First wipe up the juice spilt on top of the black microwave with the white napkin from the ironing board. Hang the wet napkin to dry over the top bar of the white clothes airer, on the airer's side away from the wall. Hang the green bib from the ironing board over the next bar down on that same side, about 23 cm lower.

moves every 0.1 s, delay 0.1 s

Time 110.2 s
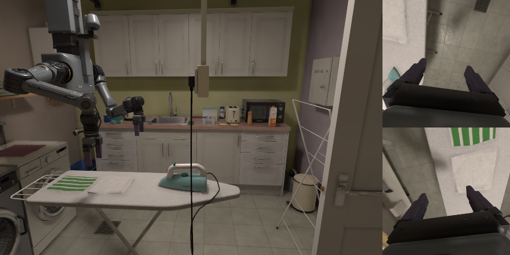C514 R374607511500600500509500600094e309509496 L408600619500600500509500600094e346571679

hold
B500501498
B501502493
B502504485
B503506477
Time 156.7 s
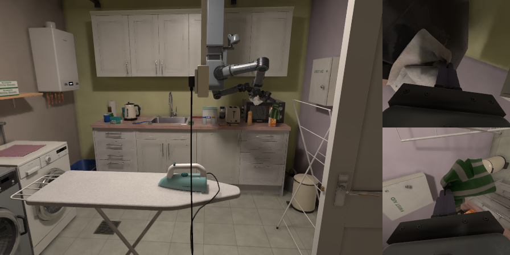C514 R698564769588548506452588496002e638483698 L704568940564558550545418536003e582560921

L511516536497493504500
L510514532498495503500
L509511528499498502500
L508509524499499501500
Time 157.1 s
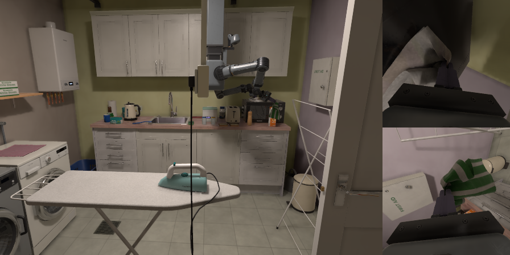C514 R698564769588548506452588496002e638483698 L709574954557563553546422542003e589557920

L507507521
L505505515
L503503510
L501502505
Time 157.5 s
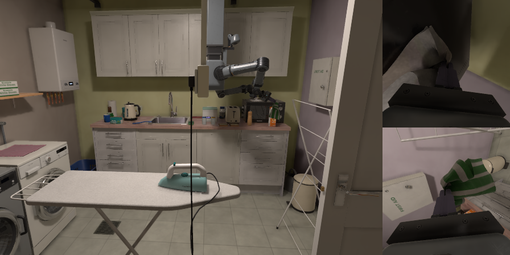C514 R698564769588548506452588496002e638483698 L712577962557563553546422543003e592555921

hold
hold
hold
hold
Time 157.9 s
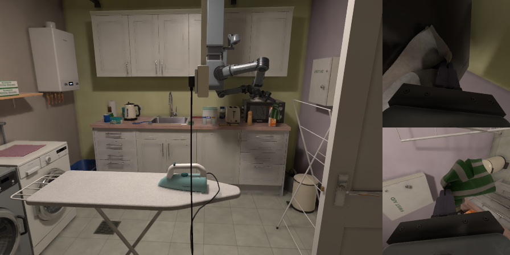C514 R698564769588548506452588496002e638483698 L712577962557563553546422543003e592555921

L500502500
L500505500
L500506500
L500506500
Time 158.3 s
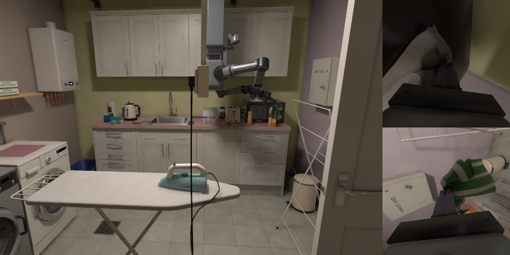C514 R698564769588548506452588496002e638483698 L712578962557563553546422543003e592555921

L500506500
L500507500
L500500500500500500500
hold
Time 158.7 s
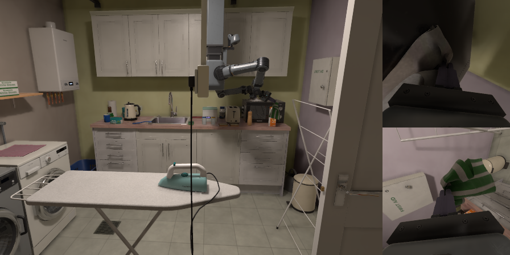C514 R698564769588548506452588496002e638483698 L712579962558562553546422543003e591555921

L500501500
hold
hold
hold
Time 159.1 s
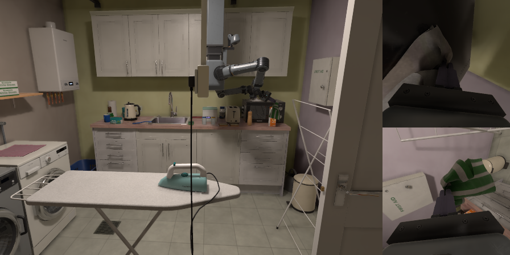C514 R698564769588548506452588496002e638483698 L712579962557562553546422543003e591555921

hold
L497501500
L486502502
L474502503
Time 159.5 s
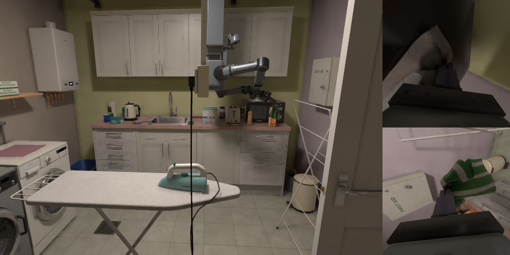C514 R698564769588548506452588496002e638483698 L710579962558562553545422543003e589556922

L468502505
L472503507
L496503505
L523503502
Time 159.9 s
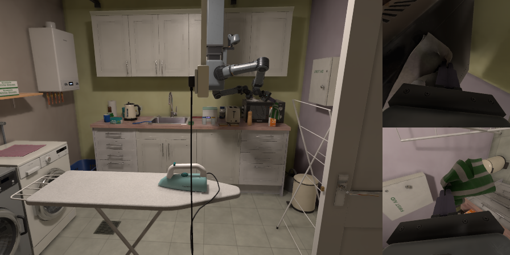C514 R697565769587548506452588496002e638483698 L701579965558562553545422543003e581558923

L539503500
L543503499
L543503499
L540503499
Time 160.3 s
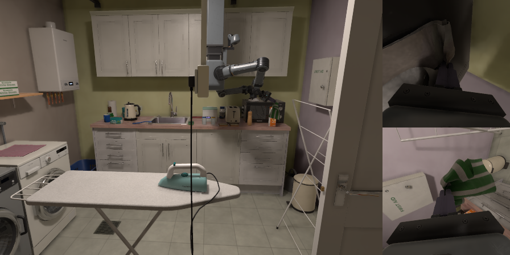C514 R698564769588548506452588496002e638483698 L718579965557562553545422543003e598552920

L523502501
L503503503
L481503505
L465503507
